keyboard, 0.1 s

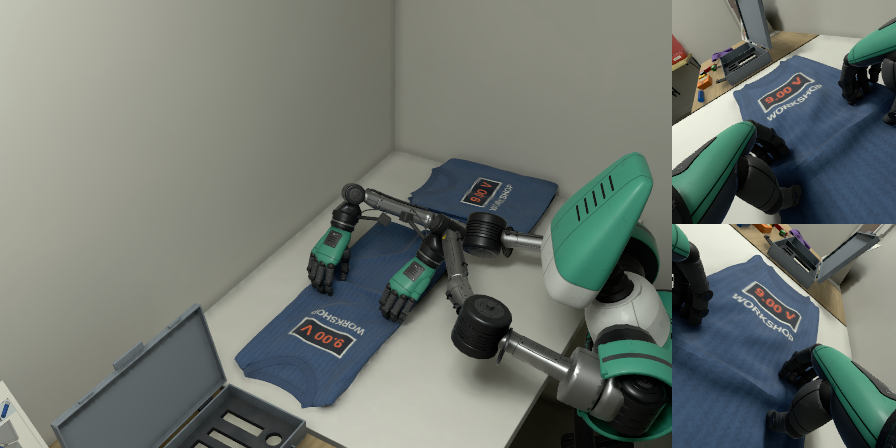R -47 1237 1532, 0 100 0, -58 0 -81, 46, tips 15 16 125, 21 77 126, 4 77 125, -13 76 122, -28 78 109. L 89 1236 1445, -19 97 16, 69 2 73, 43, tips 15 -17 124, 21 -75 126, 4 -75 125, -12 -75 121, -28 -78 109. Base. Camera 1255, -2 57 82, 100 4 0

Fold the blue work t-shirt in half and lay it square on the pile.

R> x16 thumb 1 7 -1 index 0 -3 0 middle 0 -2 0 L> x7 thumb 0 -4 -1 index 0 2 -1 ring 0 3 0 little 0 3 0
